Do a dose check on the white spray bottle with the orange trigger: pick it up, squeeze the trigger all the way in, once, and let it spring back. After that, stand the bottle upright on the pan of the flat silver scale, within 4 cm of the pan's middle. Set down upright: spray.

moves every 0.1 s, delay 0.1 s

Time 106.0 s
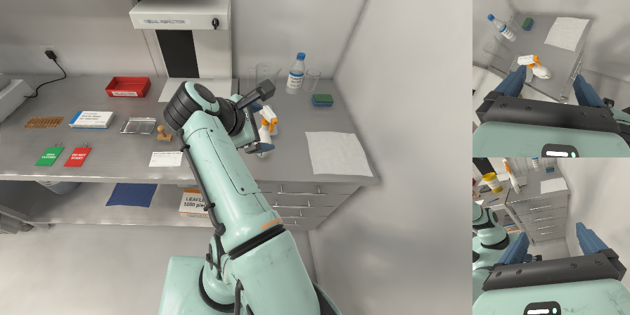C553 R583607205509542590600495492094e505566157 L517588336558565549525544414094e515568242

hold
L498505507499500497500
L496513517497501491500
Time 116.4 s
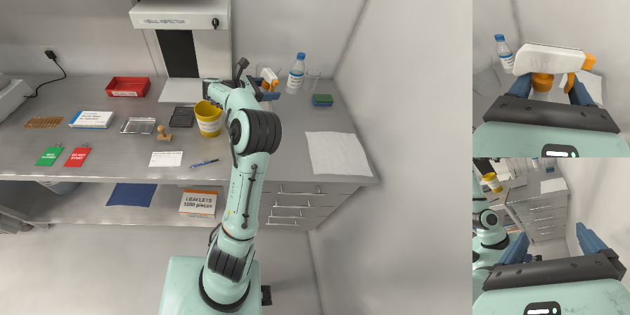C553 R583606205509542590600495492094e505566157 L535607408592521534533508406067e510574319

L500519536496499497500
L500524525
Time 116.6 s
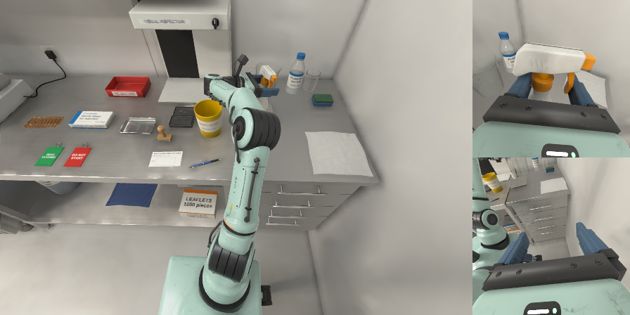C553 R583606205509542590600495492094e505566157 L535609415592521534534504406067e511580327

L499526514498500499500
L500523506
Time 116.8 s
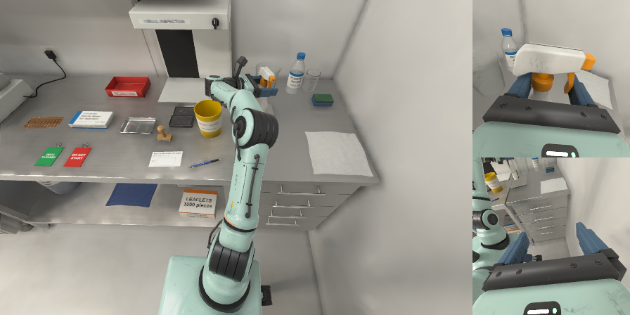C553 R583606205509542590600495492094e505566157 L536613419592520534534502406067e511585331

L499519502
L500514500
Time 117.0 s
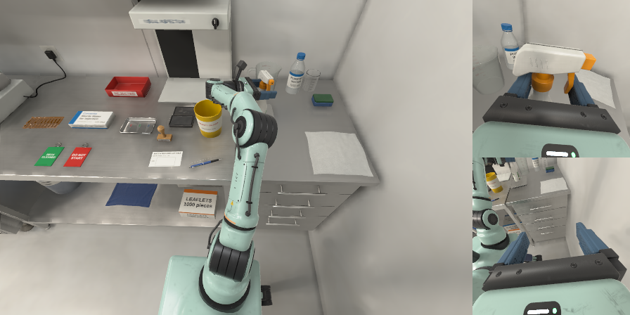C553 R583606205509542590600495492094e505566157 L535617420592520533534501406067e511587334

hold
L500503499
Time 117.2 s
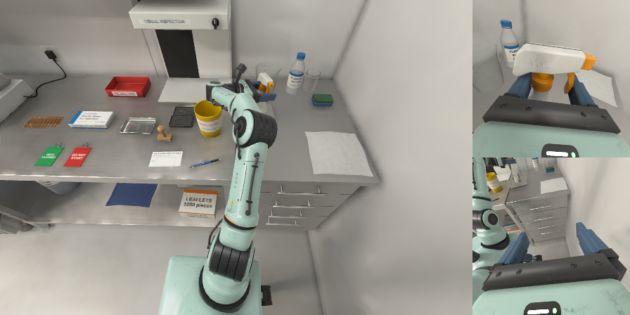C553 R583606205509542590600495492094e505566157 L535619420592520533534501406067e512588335

hold
hold
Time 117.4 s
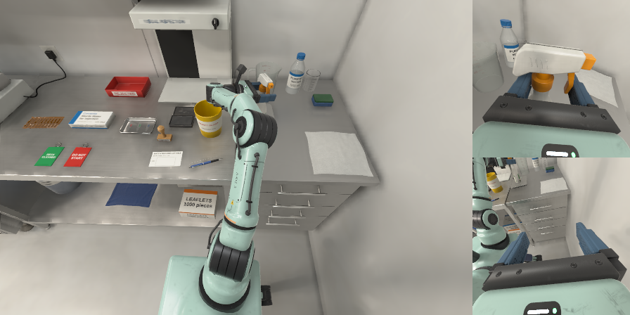C553 R583606205509542590600495492094e505566157 L535620420592520533534502406067e512589335

hold
L500504500500500500520
